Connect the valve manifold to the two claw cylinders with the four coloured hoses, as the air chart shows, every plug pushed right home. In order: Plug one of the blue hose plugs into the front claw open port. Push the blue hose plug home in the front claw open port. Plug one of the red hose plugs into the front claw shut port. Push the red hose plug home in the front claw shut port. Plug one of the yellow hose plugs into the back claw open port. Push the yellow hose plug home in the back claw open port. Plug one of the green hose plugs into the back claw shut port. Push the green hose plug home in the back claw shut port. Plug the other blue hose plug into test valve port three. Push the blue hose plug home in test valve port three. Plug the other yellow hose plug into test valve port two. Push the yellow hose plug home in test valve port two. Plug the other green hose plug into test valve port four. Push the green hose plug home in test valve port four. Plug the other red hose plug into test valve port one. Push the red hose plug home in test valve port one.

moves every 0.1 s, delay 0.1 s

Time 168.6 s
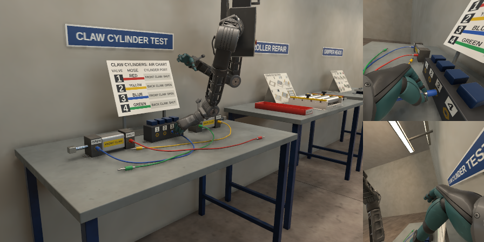C512 R510506687511541410429440464096t515488623i521606624m504606625r487607622e595536777 L494593602455575548573501568000t512462624i516445626m506455562r490457555e549479563

hold
hold
L496501504
L500501500i505524489
L500501499t504485494i503516493m500500502r500501503
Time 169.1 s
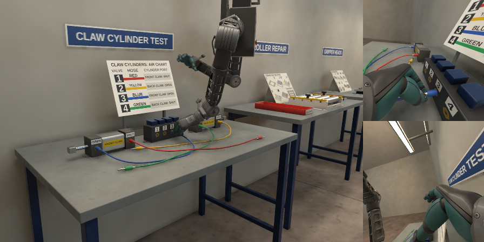C512 R510506687511541410429440464096t515488623i521606624m504606625r487607622e595536777 L494594602454575549573501568000t512463624i516445626m506455562r490457555e549479563

Lt503500499i501500498m500501507r500503506
Lt502510500i499488499m500500507r500501507
Lt502512500i499486499m500501508r500502507
L500500500t501512500i498487500r500501505
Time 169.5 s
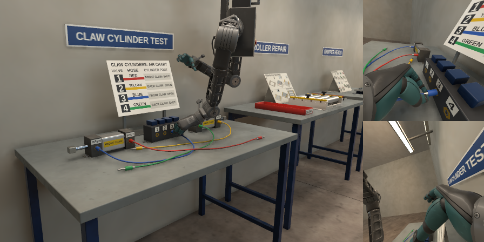C512 R510506688511542410429440464096t515488623i521606624m504606625r487607622e595536777 L494594602454574549574501567002t514465624i516442625m506456568r490459561e549479563

Lt500505500i499495500m500501504
Lt500501500m500500502
Li500501501
Lt500499500
hold
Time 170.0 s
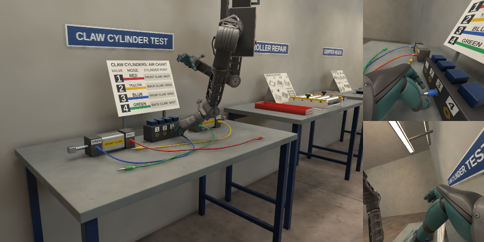C512 R510506688511542410429440464096t515488623i521606624m504606625r487607622e595536777 L494594602454574549574501567017t515475624i515431626m506457574r490460566e549479563

hold
hold
L502495498498498503500
L504490495496496506500
L505487494495495508500
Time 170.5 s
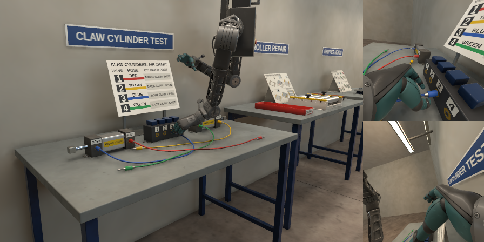C512 R510506688511542410429440464096t515488623i521606624m504606625r487607622e595536777 L495592600450573546572506569016t515475624i515431626m506456574r490460566e549478562

L504486493493493510500
L503487492492491511500
L501488492491490511500
L499490491490490511500
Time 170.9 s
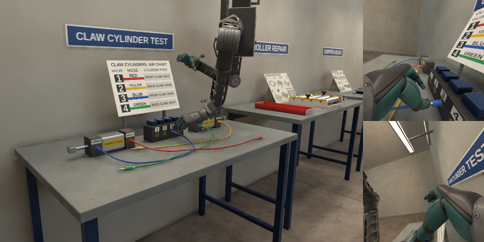C512 R510506688511542410429440464096t515488623i521606624m504606625r487607622e595536777 L496586597436570533563522575016t515475624i515431626m506456574r490460566e551480563

L497491491490489510500
L495492490491488509500
L493494489491487508500
L490495488491486506500
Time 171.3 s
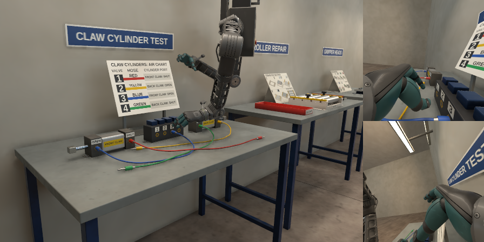C512 R510506688511542410429440464096t515488623i521606624m504606625r487607622e595536777 L494582592423563512545541579016t515475624i515431626m506456574r490460566e554486564

L488496488492485504500
L485498488494483502500
L483500487496482500500
L482501487499483499500
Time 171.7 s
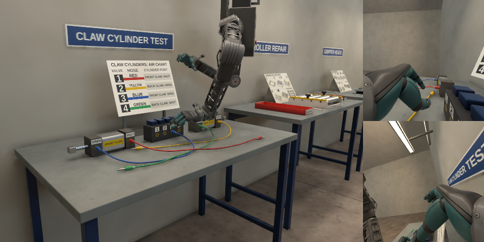C512 R510506688511542410429440464096t515488623i521606624m504606625r487607622e595536777 L488581586420559487524551582016t515475624i515431626m506456574r490460566e556493567

L481502486501483497500
L481503487504483496500
L481504488506484496500
L481505488508485496500
